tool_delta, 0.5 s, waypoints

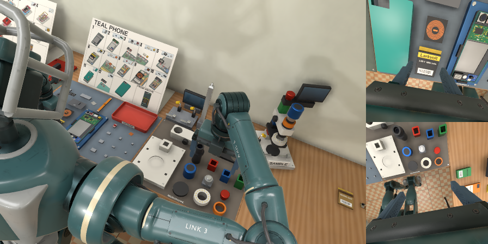R 170 622 475, 0 100 0, 92 0 -40, 110. L -404 850 785, 0 100 0, 90 0 -44, 65. Base. Camera 1675, 10 71 70, 99 -14 0

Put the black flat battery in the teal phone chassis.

R500500500 L499500518 B500500500
